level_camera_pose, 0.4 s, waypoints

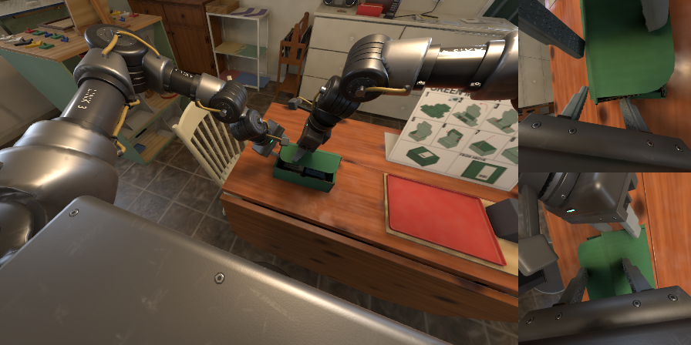R 128 414 388, -24 96 15, 34 -6 94, 60. L 83 469 454, 56 75 35, -53 65 -55, 56. Base. Head 20 55. Camera 1318, 0 81 58, 100 0 0
R532603347476596515534494594060 L521617363556575535447565445056 B500500500 E500500

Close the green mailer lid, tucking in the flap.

R533610351476596517535492593060 L521620364555576535447564445059
